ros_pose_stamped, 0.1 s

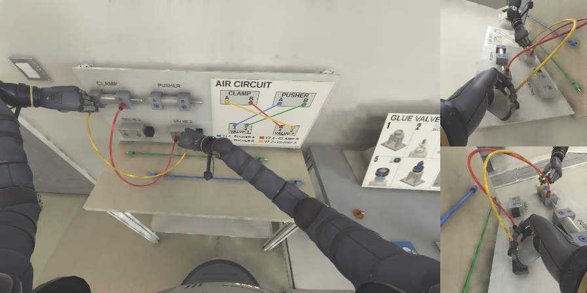R 597 145 103, 65 23 -72, 4 94 34, 0, tips 18 38 106, 19 52 108, 6 45 64, -10 43 57, -22 42 51. L 610 458 263, 64 -13 -76, 4 99 -14, 0, tips 18 -38 106, 19 -52 108, 7 -45 64, -10 -42 57, -22 -41 51. Base. Camera 129 1 651, 64 1 -77, 2 -100 0
right_pose: {position: {x: 0.5970, y: 0.1454, z: 0.1030}, orientation: {x: 0.078, y: 0.925, z: 0.154, w: 0.338}}
right_gripper: {position: 0.0000}
right_thumb: {thumb_x: 0.0177, thumb_y: 0.0379, thumb_z: 0.1061}
right_index: {index_x: 0.0194, index_y: 0.0517, index_z: 0.1076}
right_middle: {middle_x: 0.0064, middle_y: 0.0450, middle_z: 0.0636}
right_ring: {ring_x: -0.0104, ring_y: 0.0425, ring_z: 0.0566}
right_little: {little_x: -0.0217, little_y: 0.0416, little_z: 0.0514}
left_pose: {position: {x: 0.6096, y: 0.4580, z: 0.2632}, orientation: {x: -0.005, y: 0.938, z: -0.072, w: 0.338}}
left_gripper: {position: 0.0000}
left_thumb: {thumb_x: 0.0178, thumb_y: -0.0383, thumb_z: 0.1062}
left_index: {index_x: 0.0193, index_y: -0.0524, index_z: 0.1085}
left_middle: {middle_x: 0.0066, middle_y: -0.0447, middle_z: 0.0636}
left_ring: {ring_x: -0.0099, ring_y: -0.0423, ring_z: 0.0566}
left_little: {little_x: -0.0215, little_y: -0.0413, little_z: 0.0515}
base: {forward: 0.0000, left: 0.0000, turn_left: 0.000}

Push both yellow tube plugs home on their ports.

right_pose: {position: {x: 0.5993, y: 0.1456, z: 0.1032}, orientation: {x: 0.077, y: 0.925, z: 0.154, w: 0.339}}
right_gripper: {position: 0.0115}
right_thumb: {thumb_x: 0.0167, thumb_y: 0.0259, thumb_z: 0.1069}
right_index: {index_x: 0.0168, index_y: 0.0684, index_z: 0.1080}
right_middle: {middle_x: 0.0065, middle_y: 0.0444, middle_z: 0.0713}
right_ring: {ring_x: -0.0104, ring_y: 0.0409, ring_z: 0.0633}
right_little: {little_x: -0.0212, little_y: 0.0400, little_z: 0.0570}
left_pose: {position: {x: 0.6128, y: 0.4584, z: 0.2645}, orientation: {x: -0.006, y: 0.938, z: -0.072, w: 0.340}}
left_gripper: {position: 0.0103}
left_thumb: {thumb_x: 0.0168, thumb_y: -0.0258, thumb_z: 0.1065}
left_index: {index_x: 0.0167, index_y: -0.0681, index_z: 0.1073}
left_middle: {middle_x: 0.0066, middle_y: -0.0432, middle_z: 0.0717}
left_ring: {ring_x: -0.0099, ring_y: -0.0397, ring_z: 0.0636}
left_little: {little_x: -0.0210, little_y: -0.0398, little_z: 0.0577}
base: {forward: -0.0002, left: 0.0000, turn_left: 0.001}
